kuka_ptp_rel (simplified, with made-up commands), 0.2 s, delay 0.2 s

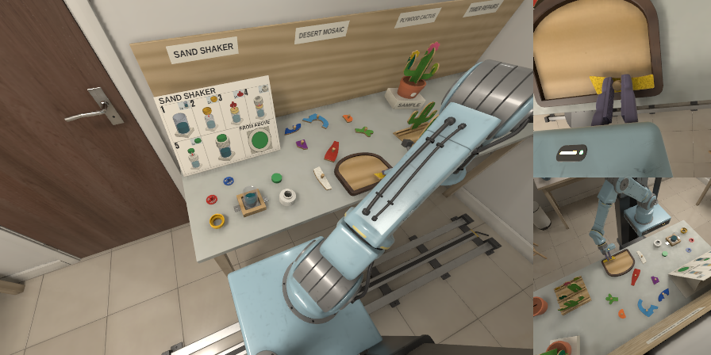R joints 70 40 -7 113 59 52 27, 296 -456 48, 63 1 -78, 3 -100 1, 12. Torso joints 469. Base. Camera 9 157 649, 57 -22 -79, -37 -93 0

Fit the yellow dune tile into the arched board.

PTP_REL {A1 0.13, A2 0.37, A3 0.08, A4 -0.07, A5 0.28, A6 -0.10, A7 -0.38}
GRIP(8.8)
